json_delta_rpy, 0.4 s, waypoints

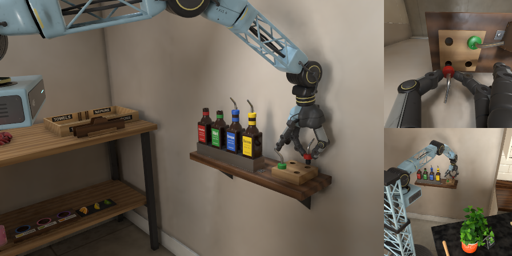R 993 40 909, 16 5 -99, -32 95 0, 21, tips 0 -22 175, 30 109 170, 0 22 177, -30 112 167. Base. Camera 282 -869 1301, 30 92 -26, 95 -32 -5

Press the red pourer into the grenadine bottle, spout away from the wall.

{"arm": {"position": {"x": -34.1, "y": -8.9, "z": 75.9}, "rotation": {"roll": 0.0, "pitch": 0.1, "yaw": 0.0}, "grip": 0.04, "thumb": {"thumb_x": 0.0, "thumb_y": 31.9, "thumb_z": -16.3}, "index": {"index_x": 0.0, "index_y": -7.6, "index_z": 4.0}, "middle": {"middle_x": 0.0, "middle_y": -52.0, "middle_z": -32.0}, "ring": {"ring_x": 0.0, "ring_y": -12.9, "ring_z": 7.9}}}
